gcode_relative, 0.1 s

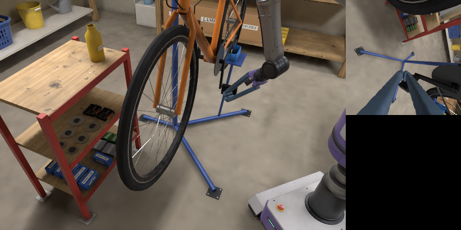R 314 -612 652, 10 -60 -79, 9 -79 61, 0. Camera 1028 416 1581, -25 -70 -66, -94 34 0

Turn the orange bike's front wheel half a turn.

G91 G1 X0.0 Y0.0 Z0.0 A0.0 B0.0 C0.0 S0.4
